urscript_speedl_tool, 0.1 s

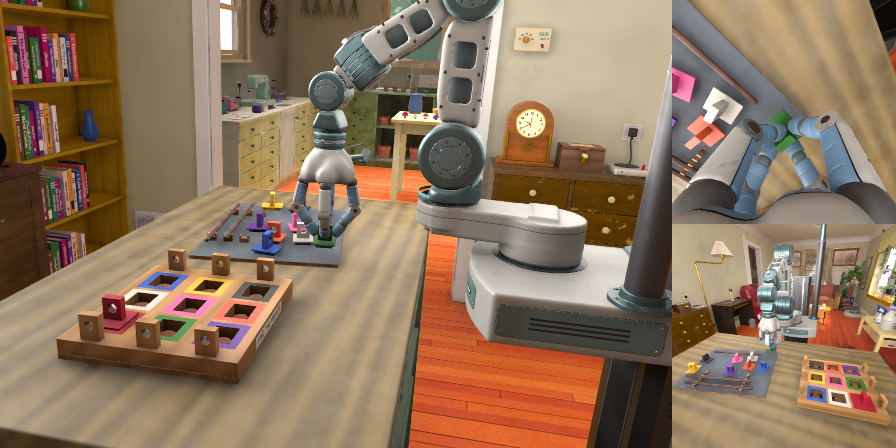R -6 327 1042, -1 100 0, -7 0 -100, 0, tips 0 -8 156, 20 0 157, 0 12 156, -21 0 156. Base. Camera 396, 1 29 96, 100 -4 0

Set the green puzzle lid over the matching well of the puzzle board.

speedl(in_tool([-0.070, 0.163, -0.111, 0.00, 0.00, 0.00]), a=5)
rq_move(255)
set_thumb([0.000, 0.000, 0.000])
set_index([-0.019, 0.000, -0.009])
set_middle([0.000, -0.019, -0.009])
set_ring([0.019, 0.000, -0.010])
set_base([0.000, 0.000, 0.00])
